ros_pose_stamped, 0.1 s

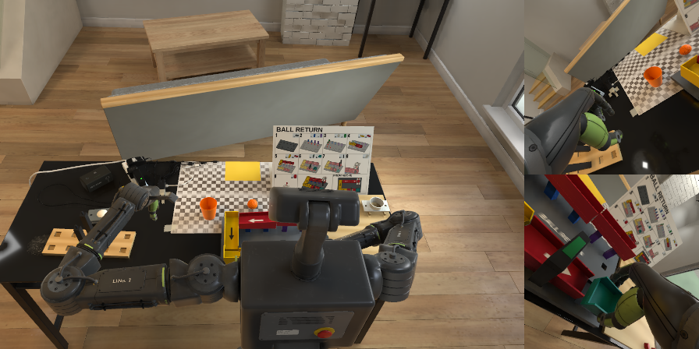R 331 -125 70, 8 -25 -97, 100 0 8, 53, tips 15 8 125, 24 76 126, 6 76 125, -10 43 56, -22 41 51. L 402 423 226, 1 0 -100, -100 0 -1, 19, tips 15 -23 124, 15 -70 125, 7 -43 74, -10 -40 66, -22 -39 59. Base. Camera -424 151 1247, 70 -6 -71, -4 -100 5
right_pose: {position: {x: 0.3310, y: -0.1252, z: 0.0701}, orientation: {x: 0.706, y: 0.697, z: -0.058, w: 0.116}}
right_gripper: {position: 0.0530}
right_thumb: {thumb_x: 0.0151, thumb_y: 0.0084, thumb_z: 0.1247}
right_index: {index_x: 0.0237, index_y: 0.0763, index_z: 0.1258}
right_middle: {middle_x: 0.0060, middle_y: 0.0764, middle_z: 0.1249}
right_ring: {ring_x: -0.0100, ring_y: 0.0433, ring_z: 0.0556}
right_little: {little_x: -0.0217, little_y: 0.0414, little_z: 0.0507}
left_pose: {position: {x: 0.4024, y: 0.4231, z: 0.2263}, orientation: {x: -0.708, y: 0.707, z: -0.003, w: 0.001}}
left_gripper: {position: 0.0189}
left_thumb: {thumb_x: 0.0146, thumb_y: -0.0230, thumb_z: 0.1243}
left_index: {index_x: 0.0152, index_y: -0.0704, index_z: 0.1251}
left_middle: {middle_x: 0.0067, middle_y: -0.0434, middle_z: 0.0742}
left_ring: {ring_x: -0.0101, ring_y: -0.0401, ring_z: 0.0660}
left_little: {little_x: -0.0218, little_y: -0.0391, little_z: 0.0594}
base: {forward: 0.0000, left: 0.0000, turn_left: 0.000}

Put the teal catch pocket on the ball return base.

right_pose: {position: {x: 0.3367, y: -0.1182, z: 0.0656}, orientation: {x: 0.708, y: 0.694, z: -0.062, w: 0.113}}
right_gripper: {position: 0.0381}
right_thumb: {thumb_x: 0.0160, thumb_y: 0.0256, thumb_z: 0.1235}
right_index: {index_x: 0.0228, index_y: 0.0664, index_z: 0.1244}
right_middle: {middle_x: 0.0057, middle_y: 0.0695, middle_z: 0.1230}
right_ring: {ring_x: -0.0101, ring_y: 0.0436, ring_z: 0.0554}
right_little: {little_x: -0.0213, little_y: 0.0414, little_z: 0.0507}
left_pose: {position: {x: 0.4025, y: 0.4231, z: 0.2263}, orientation: {x: -0.708, y: 0.707, z: -0.003, w: 0.001}}
left_thumb: {thumb_x: 0.0147, thumb_y: -0.0230, thumb_z: 0.1237}
left_index: {index_x: 0.0153, index_y: -0.0706, index_z: 0.1258}
left_middle: {middle_x: 0.0066, middle_y: -0.0434, middle_z: 0.0743}
left_ring: {ring_x: -0.0102, ring_y: -0.0401, ring_z: 0.0659}
left_little: {little_x: -0.0215, little_y: -0.0390, little_z: 0.0595}
